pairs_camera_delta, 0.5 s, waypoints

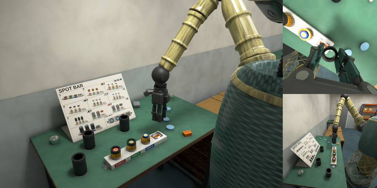R 95 117 1108, 1 91 42, 52 -36 78, 43. Base. Camera 1496, 0 -91 -41

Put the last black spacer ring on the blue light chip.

position x=-75 y=+27 z=-63 rotation rx=-0.6 ry=-18.7 rz=-8.2 grip=-5 | base forward=+0 left=+0 turn_left=+0.0
